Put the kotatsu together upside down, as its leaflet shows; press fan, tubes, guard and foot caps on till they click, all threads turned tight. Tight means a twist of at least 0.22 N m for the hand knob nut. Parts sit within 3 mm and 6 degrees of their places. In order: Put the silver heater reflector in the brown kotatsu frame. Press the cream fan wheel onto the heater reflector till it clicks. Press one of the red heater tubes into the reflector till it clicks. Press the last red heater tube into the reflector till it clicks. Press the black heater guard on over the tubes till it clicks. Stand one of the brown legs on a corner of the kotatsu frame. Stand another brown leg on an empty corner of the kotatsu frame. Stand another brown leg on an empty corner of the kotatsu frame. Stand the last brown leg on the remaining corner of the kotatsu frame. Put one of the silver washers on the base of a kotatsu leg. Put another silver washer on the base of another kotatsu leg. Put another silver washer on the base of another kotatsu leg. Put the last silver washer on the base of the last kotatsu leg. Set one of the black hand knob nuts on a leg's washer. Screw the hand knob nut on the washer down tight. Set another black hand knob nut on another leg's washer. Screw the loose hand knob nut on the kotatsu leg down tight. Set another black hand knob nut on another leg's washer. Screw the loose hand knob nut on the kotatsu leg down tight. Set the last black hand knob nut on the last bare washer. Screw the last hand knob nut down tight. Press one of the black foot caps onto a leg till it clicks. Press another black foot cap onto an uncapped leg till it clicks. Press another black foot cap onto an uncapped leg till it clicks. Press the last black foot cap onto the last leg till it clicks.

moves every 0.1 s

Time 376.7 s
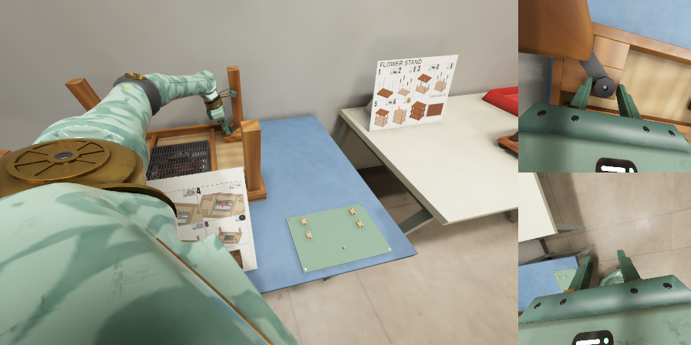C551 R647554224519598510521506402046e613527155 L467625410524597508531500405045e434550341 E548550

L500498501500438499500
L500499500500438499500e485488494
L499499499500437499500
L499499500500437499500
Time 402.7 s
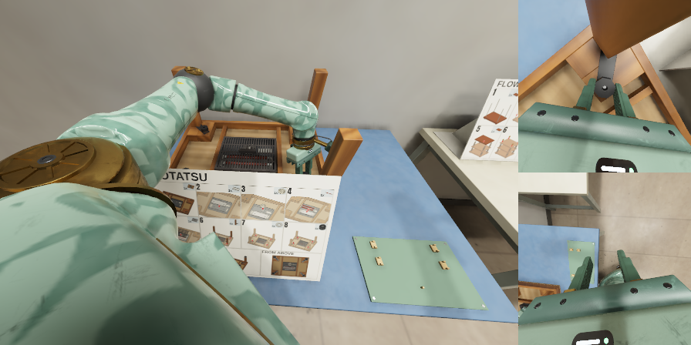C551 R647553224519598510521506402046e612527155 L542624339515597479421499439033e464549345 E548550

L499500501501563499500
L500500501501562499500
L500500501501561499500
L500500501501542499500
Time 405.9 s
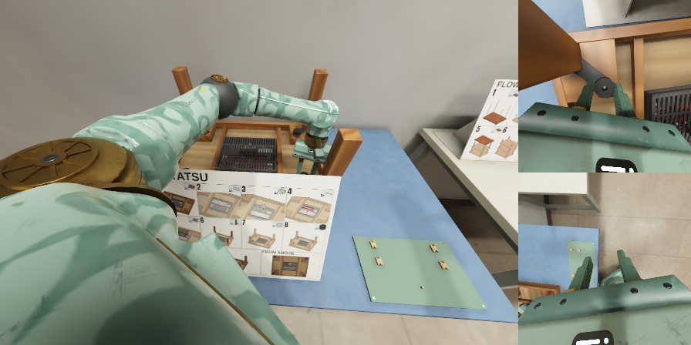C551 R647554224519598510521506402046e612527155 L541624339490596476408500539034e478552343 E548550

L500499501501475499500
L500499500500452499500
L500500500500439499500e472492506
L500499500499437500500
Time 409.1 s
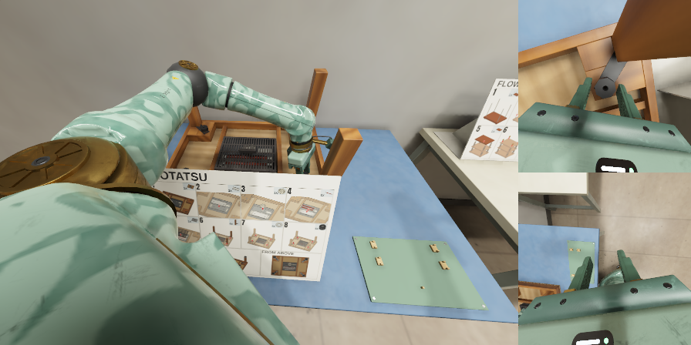C551 R647553224519598510521506402046e612527155 L542624340522597487447501415045e462546346 E548550

L500499500499439500500e498488500
L500499500499440500500
L501499500499456499500
L500500500500480499483
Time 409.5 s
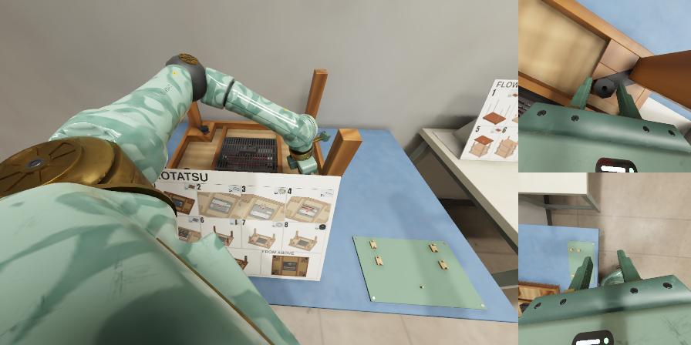C551 R647554224519598510521506402046e612527156 L542625340525596507526500403044e462543346 E548550

L499500500500512500500
L499500499500540501500
L499500499501556501500
L499500500501561500500
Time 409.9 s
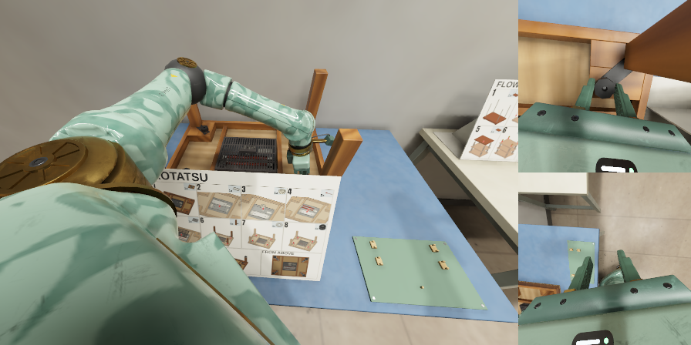C551 R647554224519598510521506402046e612527155 L542625339525597492470500405035e461545346 E548550

L498500500501563500490
L498500500502563500500
L499500500502563499500e522507498
L499500501501562499500
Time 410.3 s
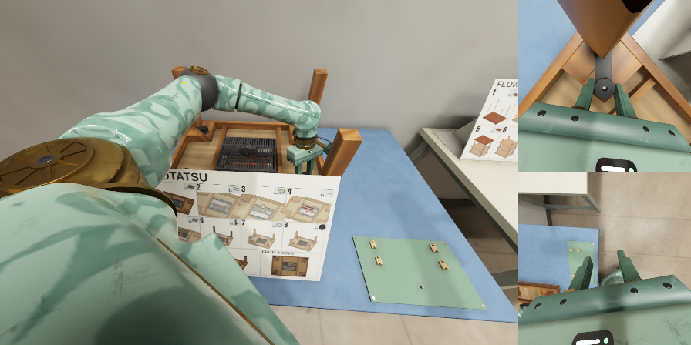C551 R647554224519598510521506402046e612527155 L542624339509596475407499464035e467548345 E548550

L499500501502562499500
L499500502502563499500
L500500502501547499500
L500500502501522499500
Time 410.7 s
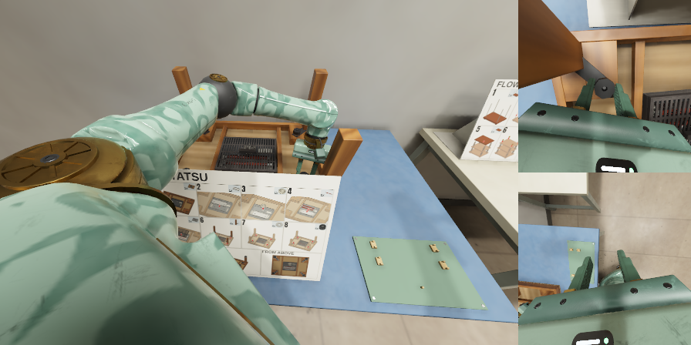C551 R647554224519598510521506402046e612527156 L541624339490596475406500534035e478551343 E548550

hold
hold
L500500501501475499510e488494504
L501500501501450499500
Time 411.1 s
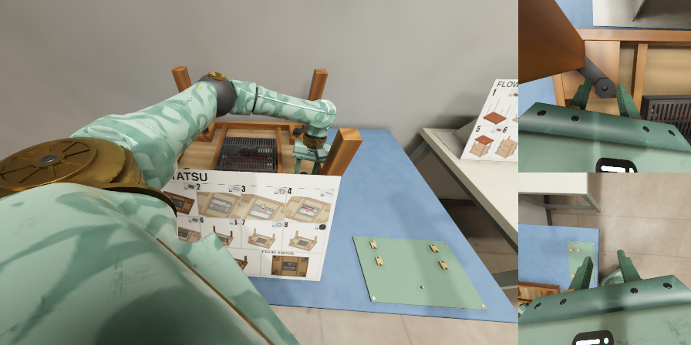C551 R647554224519598510521506402046e612527155 L541624339495597475402499518045e477551343 E548550

L500500501500438499500
L500499500500437499500
L500498500500437499500e473489504
L501499500500438499500
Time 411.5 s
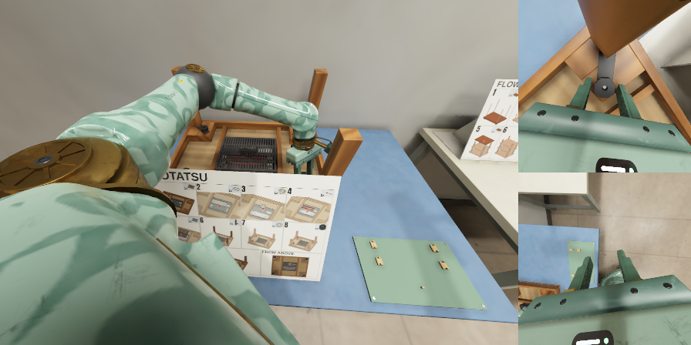C551 R647553224519598510521506402046e612527155 L542624339517597482425501433045e465547345 E548550

L500499501499438499500
L500499500499438500500
L500499500499439500500
L500500500499443500500e506490500
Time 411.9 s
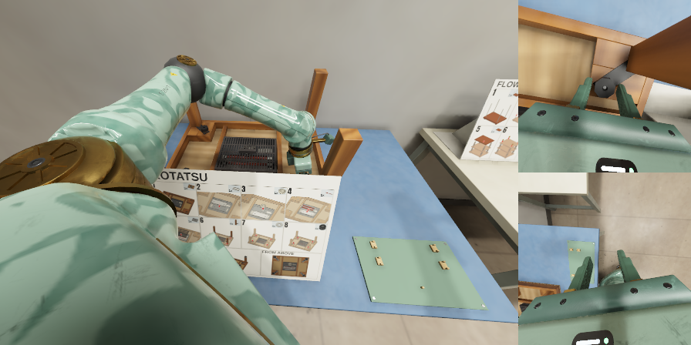C551 R647554224519598510521506402046e612527155 L542624340526597501503501400045e461544346 E548550

L500500500499461499500
L500499500500486499484
L499499500500518500500
L499500500500544501500
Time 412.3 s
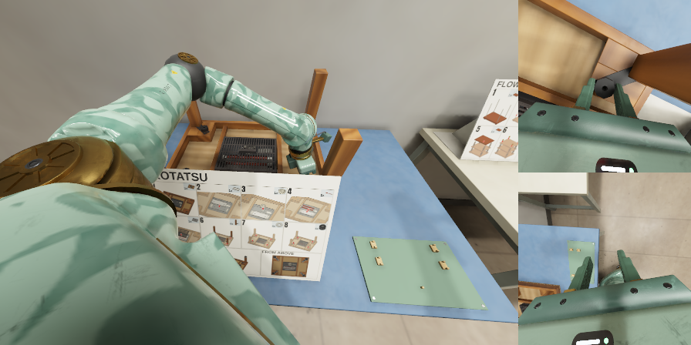C551 R647554224519598510521506402046e612527155 L542625340526597502507500400035e462542346 E548550

L499500499501557501500
L499500499501561500500
L499500499501563500500
L499499499501563499490
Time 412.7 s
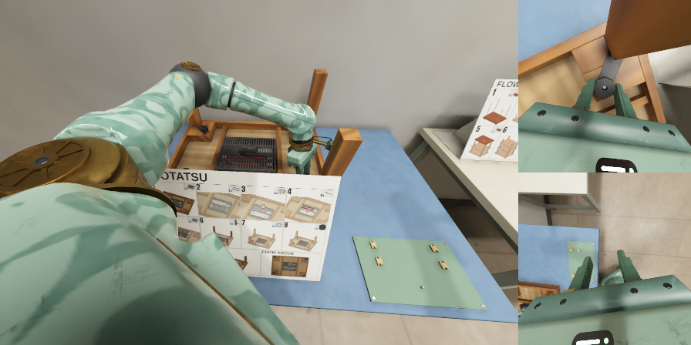C551 R647554224519598510521506402046e612527155 L542625339517597481429499430035e463546345 E548550

L499500499501563499500e522507498
L499500499501564499500
L499499499502563499500
L499499499501561499500
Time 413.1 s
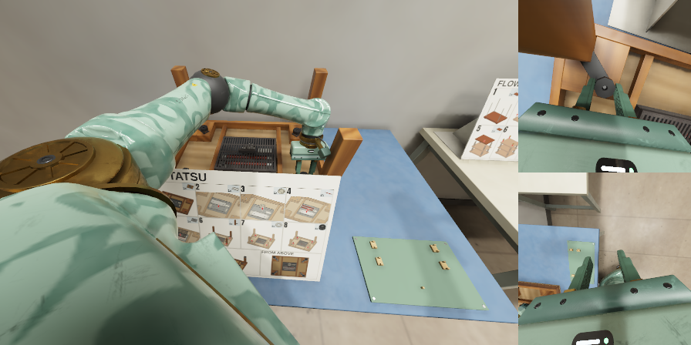C551 R647553223519598510521505402046e612526155 L541624339496596474401499513034e473549344 E548550

L499499499501542499500
L500499499500517499511
L500500499500484499500e492496501
L500500500500456499500
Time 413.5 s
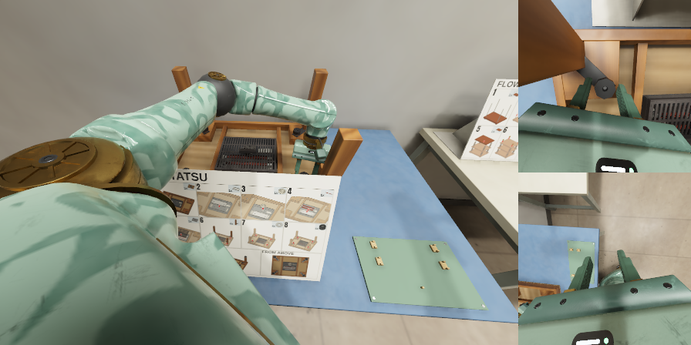C551 R647554224519598510521506402046e612527155 L541625339495597475402500521045e477551343 E548550

L500499501500441499500
L500500501500437500500e471491506
L500499501500437500500
L500499500499437500500
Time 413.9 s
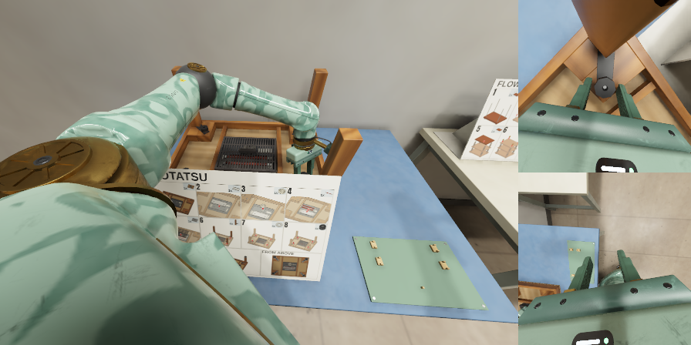C551 R647553224519598510521506402046e612527155 L542624339516597481422500438045e466547345 E548550

L500499500499437499500
L500499500499437499500e490488501
L501499500499439500500
L501499500499441500500
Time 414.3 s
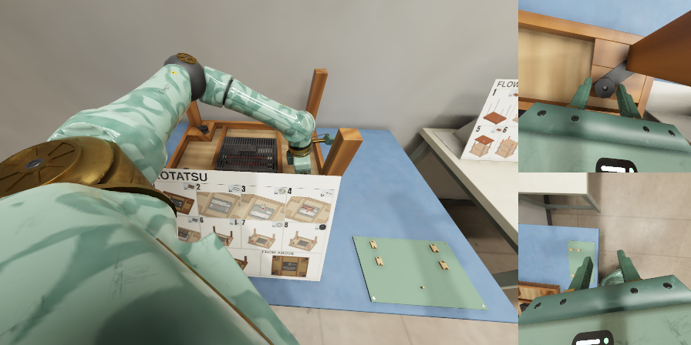C551 R647553224519598510521506402046e612527155 L542624340525597497489500401045e462543346 E548550

L500500500499457500500
L499499500500481499483
L499499500500512500500
L499500499500539500500
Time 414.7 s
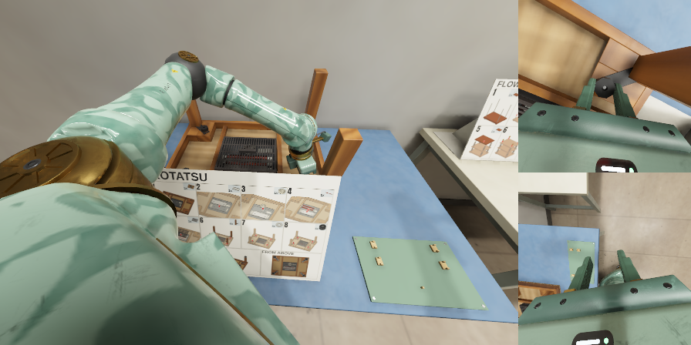C551 R647553224519598510521506402046e612527155 L542624340525597503512500401033e462542346 E548550

L500500499501556500500
L499500499501562500493
L499499499501563500504
L499499499501563500500e517508498
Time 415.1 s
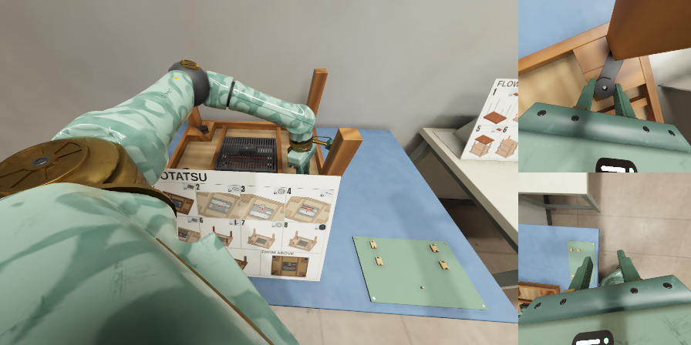C551 R647554224519598510521506402046e612527155 L541624339518597482431499428033e462546345 E548550

L499499499501562500500
L499499500501562499500
L499499500501562499500e527507496
L499499500501563499500
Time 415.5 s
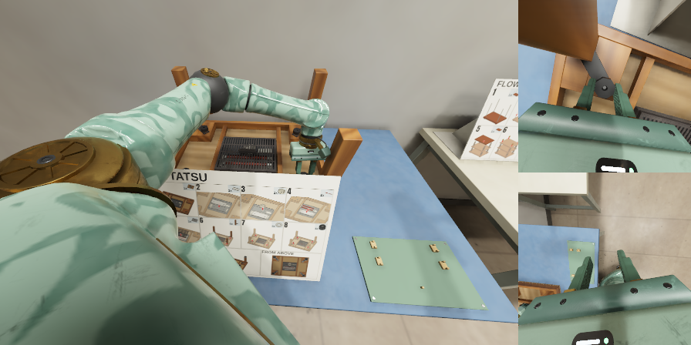C551 R647553224519598510521506402046e612526155 L541624339497596473400499509033e473549344 E548550

L499499500501547499500
L500499500501523499500
hold
hold
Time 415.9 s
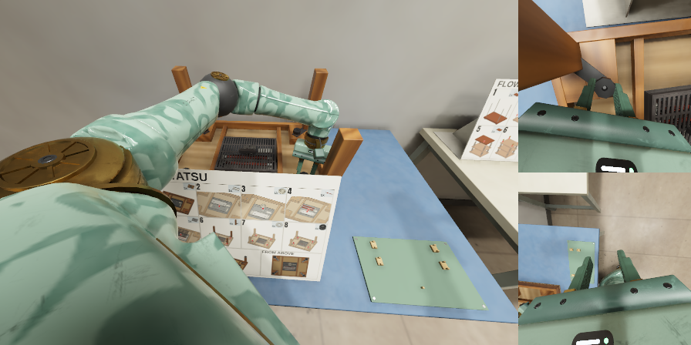C551 R647553224519598510521506402046e612527155 L541624339489596475408500539033e479550343 E548550

L500499500501495499512
L500499500501475499500
L500500500500452499500e477493505
L500500500500440499500
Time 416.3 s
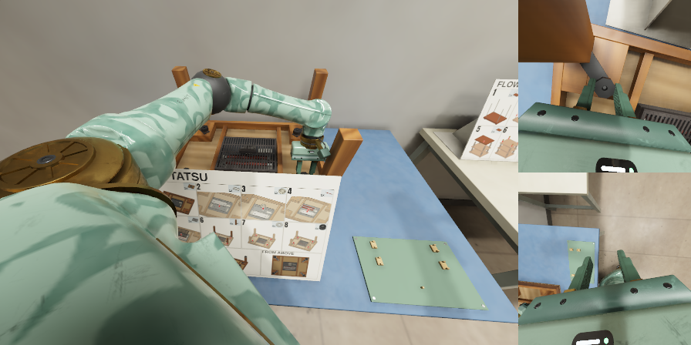C551 R647554224519598510521506402046e612527156 L542625339501597474400500495033e474550344 E548550

L500500501500437499500
L500499501499437499500
L501498500499437499500e479488503
L500499500499437500500
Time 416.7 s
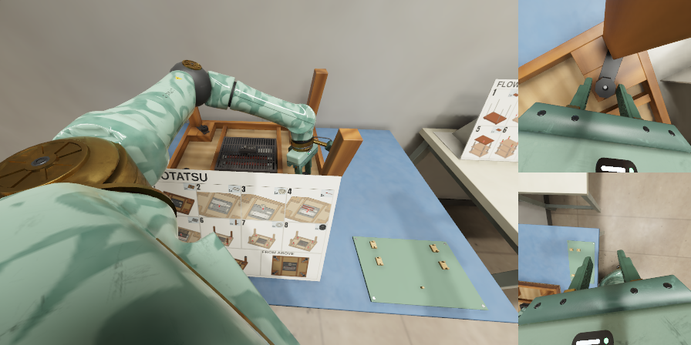C551 R647554224519598510521506402046e612527155 L542625340521597486442501418045e464546345 E548550

L500500500499438500500
L500500500499440500500
L500499500499443500500
L500499500500461500500
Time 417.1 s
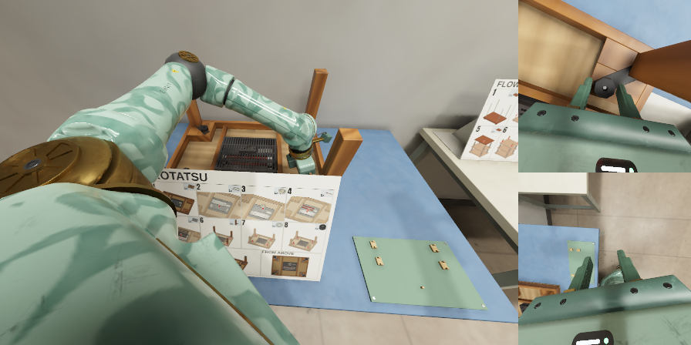C551 R647554224519598510521506402046e612527155 L542625340525597505521500402045e462542346 E548550

L500499500500486500484
L499500500500518500500e497499500
L499500499500543500500
L499500499500558500500
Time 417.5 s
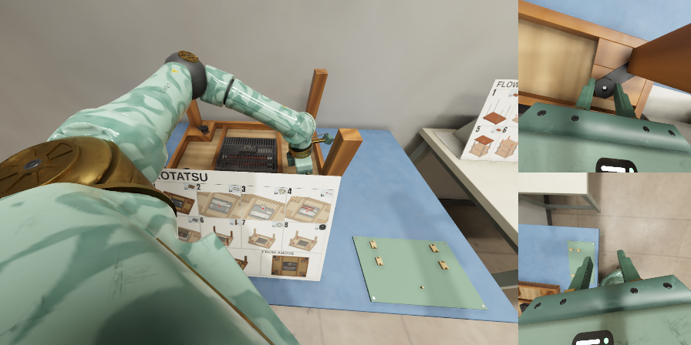C551 R647554224519598510521506402046e612527155 L542625340525597497487500401034e462542346 E548550

L499500499501562500500
L499500500501562500492
L499500499501563500500
L499500499501563499504
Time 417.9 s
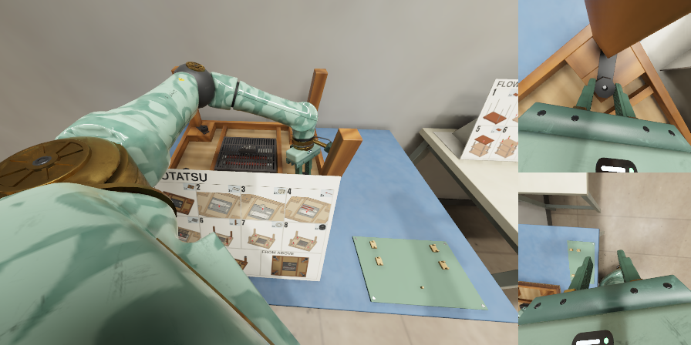C551 R647554224519598510521506402046e612527155 L541625339513597477414499449033e465546345 E548550

L499500499501562499500e526507496
L499500499501562499500
L499500500501561499500
L500499500501543499500
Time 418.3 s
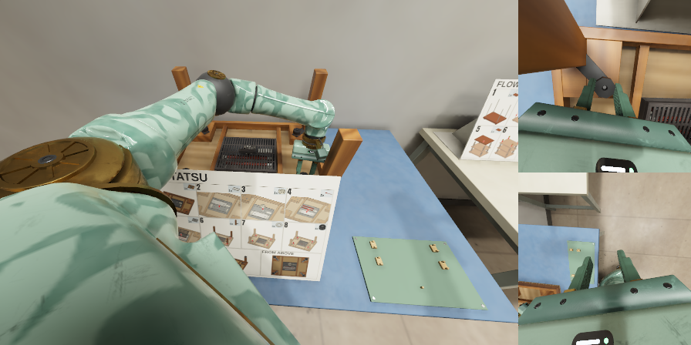C551 R647554224519598510521506402046e612527155 L541625339491596475405500532033e476550343 E548550

L500499500501518499512
L500500500501484499500
L500500500500456499500e479493506
L500500500500440499500
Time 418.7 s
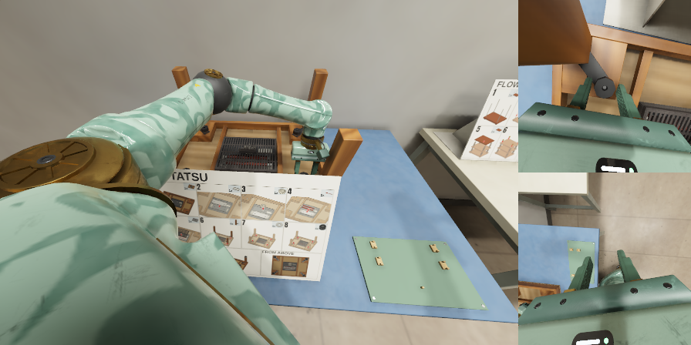C551 R647554224519598510521506402046e612527155 L542625339500597474400500499045e475549343 E548550

L500499500500437499500
L500499500499438500500
L500499500499438500500e479488503
L501499500499438500500
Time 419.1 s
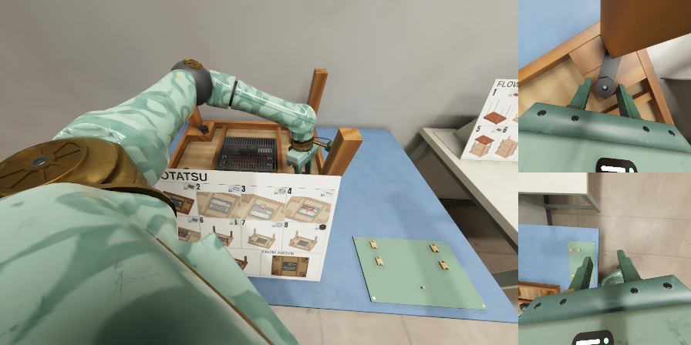C551 R647553223519598510521506402046e612526155 L542625339520597485438500421045e464545345 E548550

L501499500499438499500
L500499500499439499500
L500499500499440500500
L500499500500457500500
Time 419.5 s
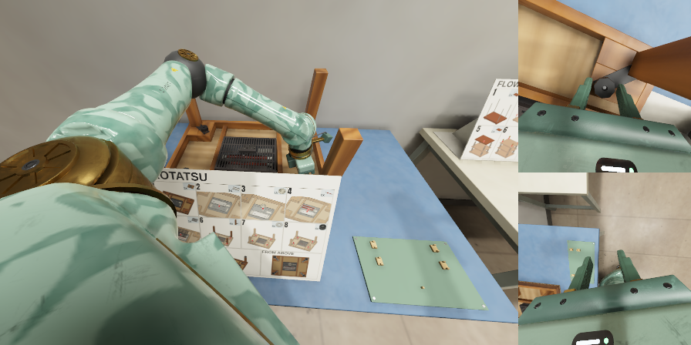C551 R647553223519598510521506402046e612527155 L542625340526597503510500400045e462541346 E548550

L500499500500481500484
L499499500500512500500e497498500
L499499499500539500500
L499499499500556500500
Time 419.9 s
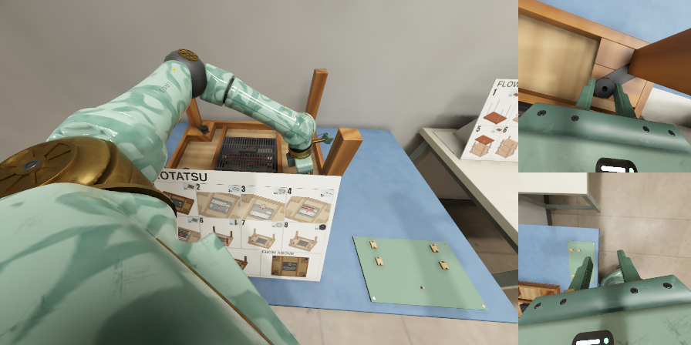C551 R647553224519598510521506402046e612527155 L542625340526597498491500400034e462541346 E548550

L499499499501562500500
L499499500501562500492
L499499500501562500500
L499499500501563499500e521509497
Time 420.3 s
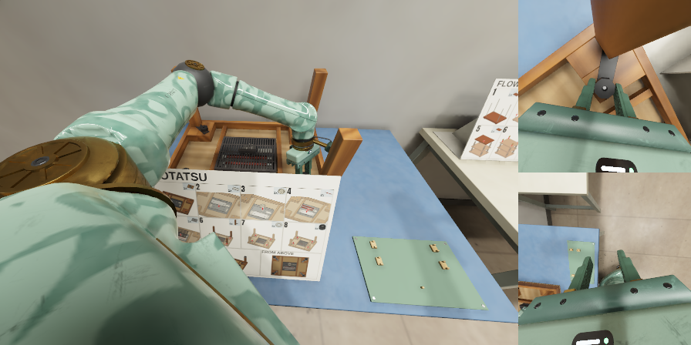C551 R647553224519598510521506402046e612527155 L541625339514596478417499444034e465546345 E548550

L499499500502563499500
L499499500502562499500
L499499500501562499500
L499499500500547499500e520504495
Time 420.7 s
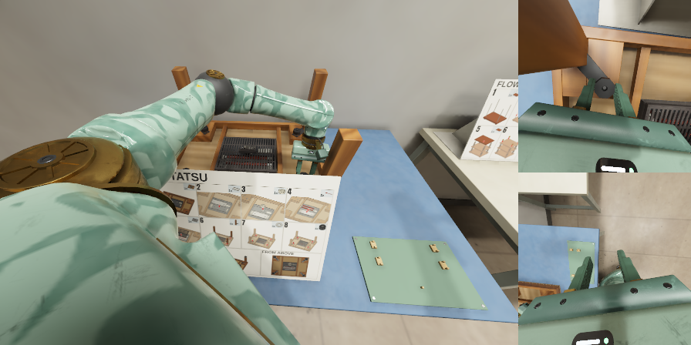C551 R647554224519598510521506402046e612527155 L541625339492596474404500529033e476550343 E548550

L500499500501523499500
L500499500501506499500
hold
L500499500500500500512
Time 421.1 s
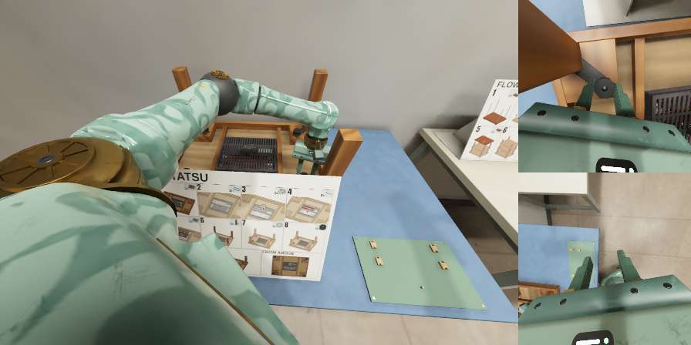C551 R647554224519598510521506402046e612527155 L541625339490597476408500539036e479550343 E548550

L500499500500484500500
L500500500500460500500
L499500500499443499500
L500499500499438499500e472491506
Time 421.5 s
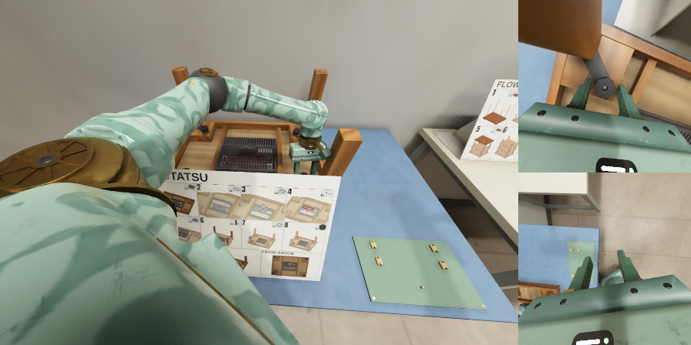C551 R647554224519598510521506402046e612527155 L542625339505597475402501482045e472549344 E548550

L500499500499438500500
L501499500499437500500
L500500500499438500500e483488502
L500499500499438500500
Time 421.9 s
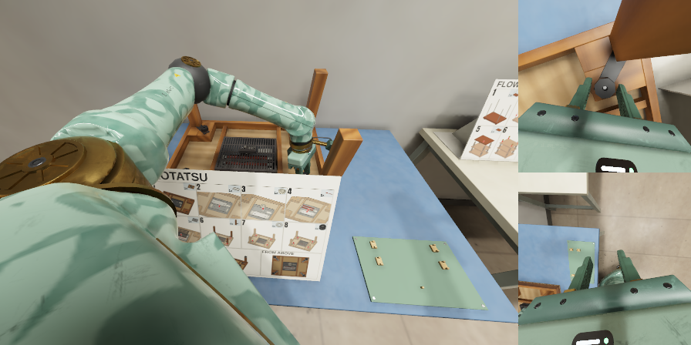C551 R647554224519598510521506402046e612527155 L542625340523597488453500412045e463544346 E548550

L500499501499439500500
L500499500500440500500
L500499500500452499500
L500499500500475499500
